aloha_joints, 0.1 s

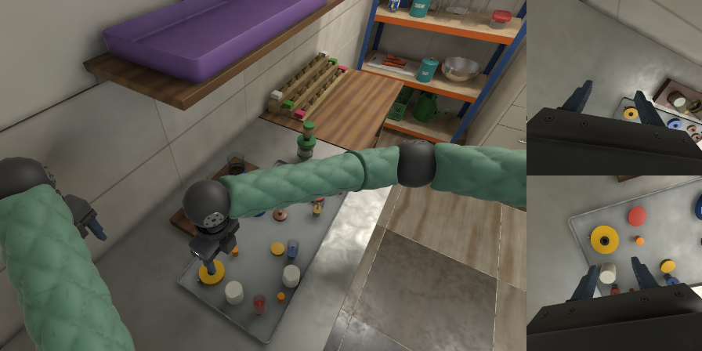R joints 62 17 -66 82 61 -99 56, 859 25 109, 0 0 -100, 0 -100 0, 59. L joints 68 12 -37 49 40 -105 29, 1060 200 205, 1 0 -100, 18 -98 0, 75. Torso joints 761. Base. Camera 599 232 725, 37 -57 -73, -84 -54 -1
[1.179, 0.214, -0.653, 0.863, 0.705, -1.834, 0.512, 0.68, 1.086, 0.300, -1.146, 1.428, 1.056, -1.736, 0.982, 0.54, 0.761, 0.000, 0.000, 0.000]

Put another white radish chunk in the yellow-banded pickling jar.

[1.179, 0.214, -0.653, 0.861, 0.704, -1.832, 0.511, 0.68, 1.046, 0.296, -1.156, 1.501, 1.039, -1.747, 1.048, 0.54, 0.762, 0.000, 0.000, 0.000]
